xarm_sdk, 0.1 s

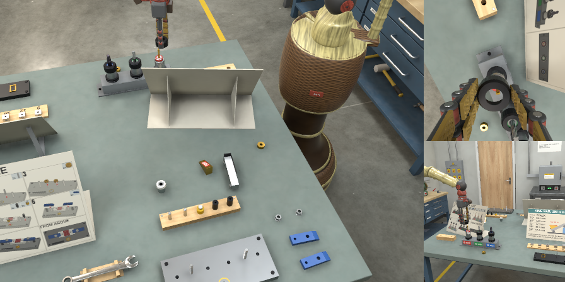R 359 -663 206, 0 -1 -100, 98 21 0, 48. Base. Camera 1595 -202 1146, -63 -12 -76, -23 97 4
arm.set_servo_cartesian([358.9, -663.5, 205.9, 180.0, 0.7, 102.4])
arm.set_gripper_position(310)
base.move(0.0, 0.0, 0.0)

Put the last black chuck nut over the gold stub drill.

arm.set_servo_cartesian([360.3, -665.5, 205.4, 179.8, 0.9, 102.4])
arm.set_gripper_position(235)
base.move(0.2, 0.0, 0.0)
